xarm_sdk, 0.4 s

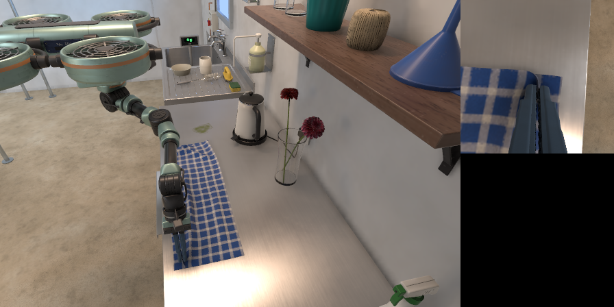R 261 -637 21, 0 -41 -91, -100 0 0, 2. Camera 310 -1120 784, 17 77 -61, 98 -22 -1
arm.set_servo_cartesian([260.7, -636.6, 21.2, 180.0, -24.2, -89.9])
arm.set_gripper_position(26)

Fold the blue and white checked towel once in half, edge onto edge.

arm.set_servo_cartesian([257.1, -638.2, 19.6, 180.4, -23.9, -90.1])
arm.set_gripper_position(133)
